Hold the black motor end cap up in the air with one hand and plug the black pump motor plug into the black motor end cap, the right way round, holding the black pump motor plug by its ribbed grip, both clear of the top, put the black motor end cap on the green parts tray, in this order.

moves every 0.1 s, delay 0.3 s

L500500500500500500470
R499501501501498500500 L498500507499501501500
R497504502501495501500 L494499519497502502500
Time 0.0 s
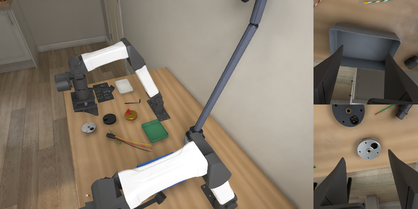C540 R424668436500600499540499408075 L484667300499600500541501409075

R495506504502490501500 L488498535496503504500
R494509506503486501500 L481497552494504506500
R492511506503483501500 L477498563494505508500
R492511506504481501500 L475499569494505509500
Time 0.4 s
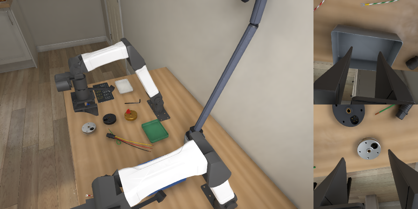C540 R424668436500600499541500409075 L484667303499600500539500408045

R491511506503480501500 L473500571494505510500
R492510506503480501500 L471500571494504511500
R492509506503480501500 L470501570494504512500
R492509506503479500500 L470501571494504513500
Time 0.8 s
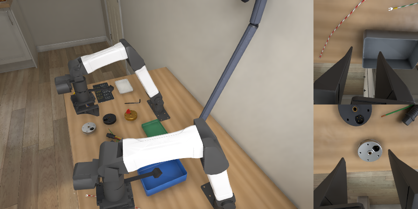C540 R423671437500600502555502416075 L477667326492600496528498404045

R492509505504479500500 L469503570494505513500
R492509505504479500500 L469503569495505514500
R492509505504480500500 L468504568495506514500
R492508505503480500500 L468504568496506515500
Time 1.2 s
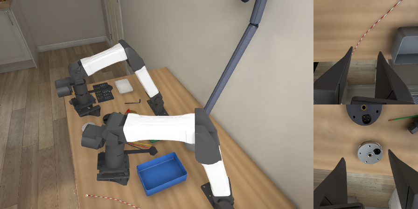C540 R421674439500600505568504427075 L470667349481598492519496402045

R492508505503480500500 L468506569497508516500
R492508505503479500500 L469508569497509517500
R492507505503479500500 L470510569498510519500
R492507504504479500500 L469511569499512520500
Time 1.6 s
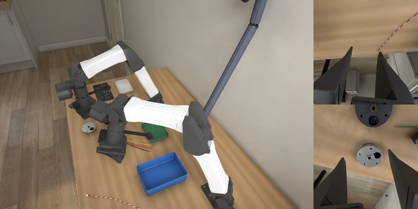C540 R420675440499600507578505438075 L463668368470595491511494401045

R492506504504479500500 L470513567501514522500
R492506504504480500500 L470517565502515523500
R492505504503480500500 L472518559505517524500
R492504504503480500500 L472519553508517524500
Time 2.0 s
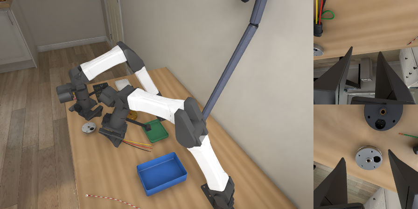C540 R419678441499599510589506455075 L456672391454589495497493400045

R492504503503480500500 L473516546511517524500
R493503503503482500500 L474510539512516523500
R493502503502484501500 L476506533512514521500
R493502503502488501500 L479506526511511516500
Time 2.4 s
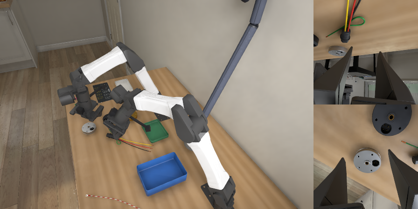C540 R419679442499599512595505469075 L453681404443582504484493401045

R494501502501491501500 L483503519
hold
hold
L494495507503502504500
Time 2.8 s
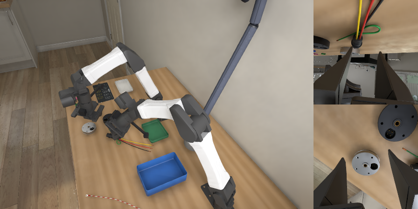C540 R418680443498599514598505482075 L449687410433573516473497404045

L496497505
L495498507502502503500
L491499513502502503500
L489503515502502503500
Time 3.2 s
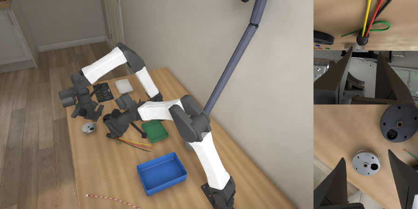C540 R417680443497599514599505485075 L447686413430568521471500404045

L489509513
L491513509
L491516505
L491514505
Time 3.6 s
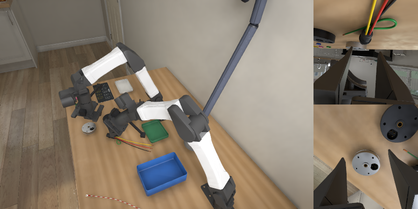C540 R417680443497599514599505485075 L445687416429567522470500404045

L492512506
L493508506
L494505505
hold
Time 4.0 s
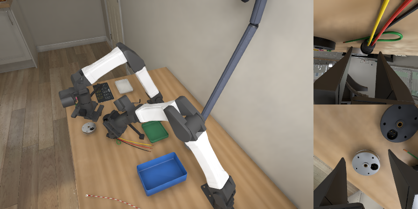C540 R417680443497599514599505485075 L443692416429567522470500405045

L496501503
hold
hold
L498501501
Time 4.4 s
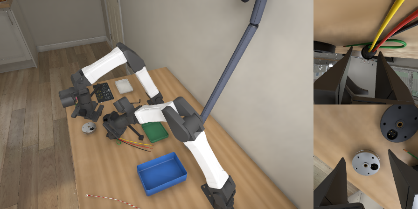C540 R417680443497599514599505485075 L443694417429567523470500405045

L501505497499500499500
L504509494498500496500
L505509493
hold
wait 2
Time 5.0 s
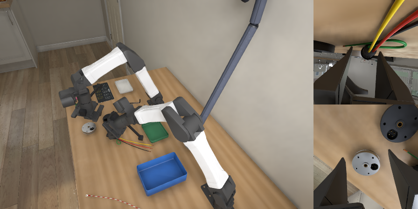C540 R417680443497599514599505485075 L442694417429566522470500404045

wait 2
L503505499499500498460
L503505499499500498460
L503505498499500498464
hold
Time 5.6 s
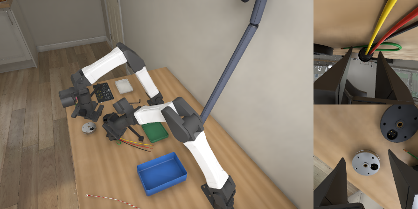C540 R417680443497599514599505485075 L443695416430568522470500404045

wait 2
L502497498500499499500
R498500501 L501484497501495499500
L503472495504491499500
L506463492506485499500
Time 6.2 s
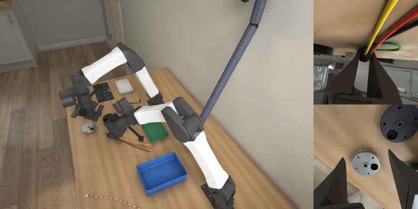C540 R417680443497599514599505485075 L443695416430568522470500404019

L510462489508480499500
L515467485509477498500
L520471483510475498500
L523474480511475498500
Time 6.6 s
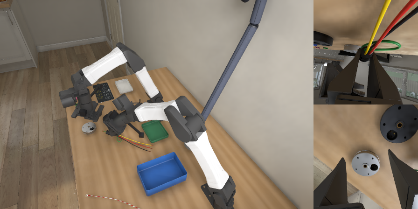C540 R417681443497599514599505485075 L444686415428567519478505402019

L525475479512474499500
L526475478512474500500
R504495500501497500500 L526475478513474501500
R516487500502493499500 L527476477513474502500
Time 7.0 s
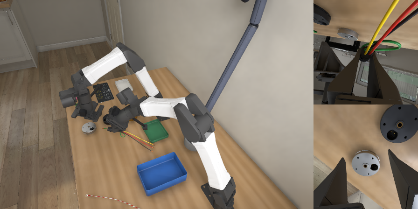C540 R417681443497599514599505485075 L450677411426566511499515401019

R529481499503488499500 L527478475513475503500
R541478498505482497500 L527479475513475504500
R543485499506478497500 L527478475513475505500
R537497500506476497500 L526477475514475506500
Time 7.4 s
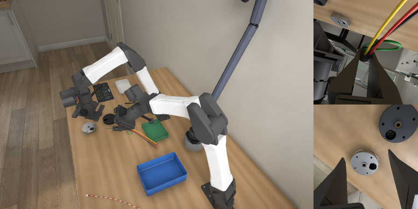C540 R419679442497599514599505487075 L457670407423564504517526405019

R527510503505475498500 L524477476513476506500
R515521505505477499500 L521478478512477506500
R504526505503480500500 L518481481510481505500
R496527503502485501500 L515485483507485504500
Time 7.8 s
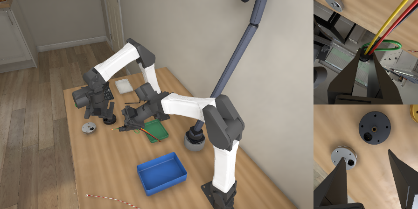C540 R432676441496598518600502507075 L465664401421561496533538414019

R492521500 L511489486504490502500
R491513498499493503500
hold
L502499495
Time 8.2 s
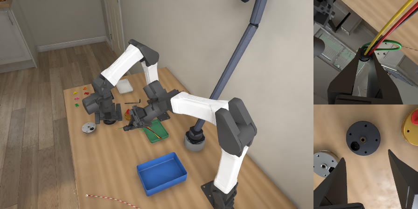C540 R437683444497598522597497524075 L471658397419557490544549425019

hold
hold
hold
hold
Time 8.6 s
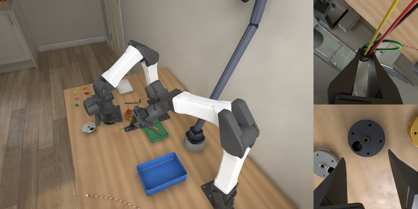C540 R435686443495598520596499527075 L472657395419558488546549426019

hold
hold
hold
hold
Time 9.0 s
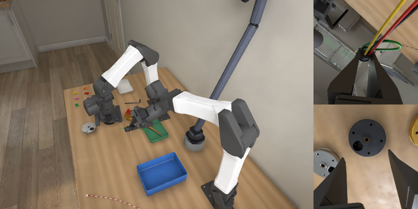C540 R435686443495598520596500528075 L472657395419558488547549427019

hold
hold
hold
hold
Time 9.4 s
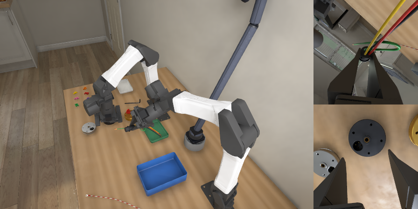C540 R435686443495598520596500528075 L472657395419558488547549427019

hold
hold
hold
hold
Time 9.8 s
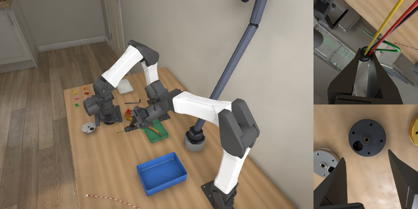C540 R435686443495598520596500528075 L472657395419558488547549427019

hold
hold
hold
hold
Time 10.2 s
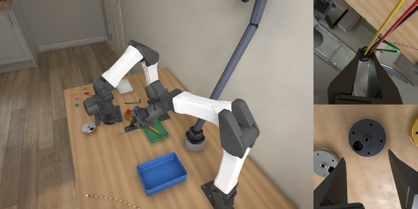C540 R435686443495598520596500528075 L472657395419558488547549427019

hold
hold
hold
hold
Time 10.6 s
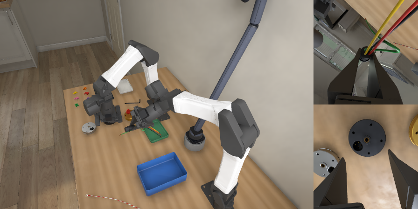C540 R435686443495598520596500528075 L472657395419558488547549427019

hold
R502506499501501498500
R506512498502502495500
R507520497
R505524497
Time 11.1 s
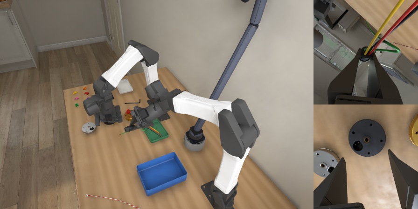C540 R435686443495598520596500528075 L472657395419558488547549427019

R502524501
R497521504498500500500
R493514508498500502500
R491509511
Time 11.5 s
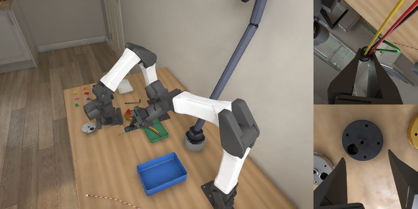C540 R437691443500597523596494527075 L472657395419558488547549427019

R492506513
R493504513499498501500
R495506509
R497508505
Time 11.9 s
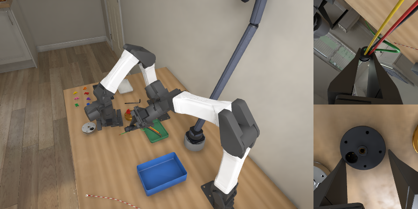C540 R436695447499597523597495525075 L472657395419558488547549427019

R498507502500498500500
R498505501
hold
hold
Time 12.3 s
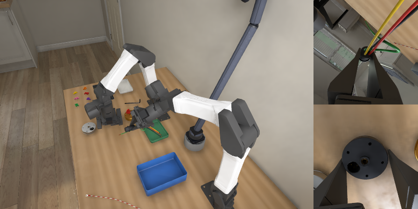C540 R435697450499597523596495526075 L472657395419558488547549427019

R499503500500499500460
R499503500500499500460
R498503500500499500460
R498503500500499500490
R499494498500499500490 L501496498500498501500
R501479495501500501490 L503492498501498501500
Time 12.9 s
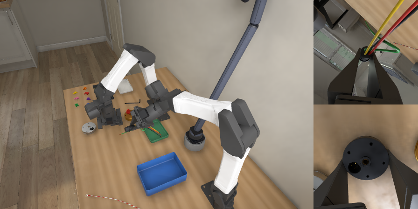C540 R435697450499597523596495526071 L472657395419558488547549427019

R506464485501501501500 L506488497502497502500
R513452474500503501500 L509485497503495502500
R522451465498507499500 L511484496503494502500
R528456463494512496500 L512485494502493502500
R530462462491517494500 L512485492502493502500
R531466461488520493500 L512486491502493502500
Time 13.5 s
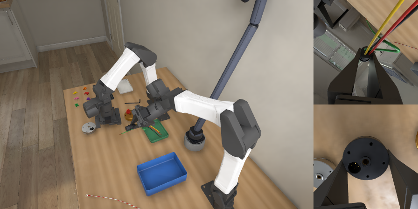C540 R434690444495598520596499528071 L473655395419557488547551428019

R532469457486522491500 L512486490502492502500
R534471453485522490500 L512486491503492502500
R535471448485523488500 L511487491503492503500
R537470445484523487500 L510487490503492503500
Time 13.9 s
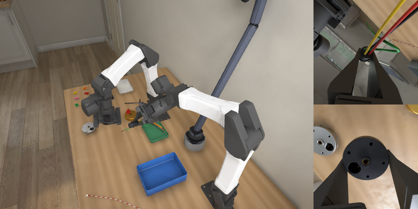C540 R439678430498600510598500520071 L477651395418556486549554431019

R538470443484522485500 L509487489503492503500
R539470442485522483500 L509487489503492503500
R539470441485521481500 L508487489503492503500
R538470440486521479500 L508489489503493503500
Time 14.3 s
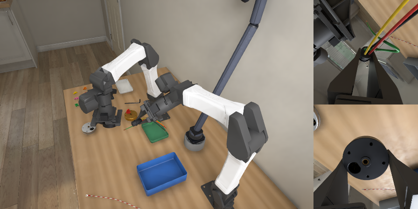C540 R446669414505600493600495503071 L480647394418555484551557436019

R539469441486520478500 L507490488503493503500
R539470443487519476500 L506490488503493503500
R540470445487517475500 L505492488503493504500
R540471446487516473500 L505494488502493504500
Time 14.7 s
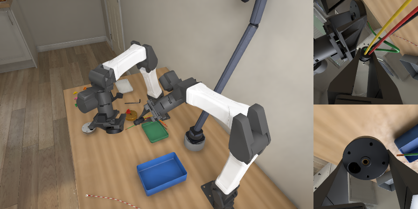C540 R455661397515596475598482489071 L482644392418554481553560441019

R539472449488515472500 L504495487502493504500
R538472452488514471500 L503495487502493504500
R536473456489512470500 L501495486503493504500
R534474461490511469500 L500495487504493504500
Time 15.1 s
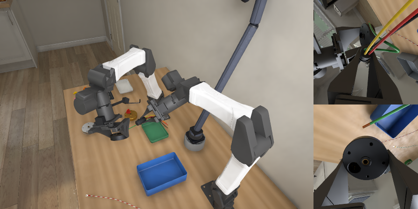C540 R464653381527588461590463478071 L484641390417552479554564445019

R533475469491509468500 L499495487504493505500
R532474476491508468500 L498495488505493505500
R529475484492506468500 L497495488504494505500
R526475490492505470500 L496496488504494505500
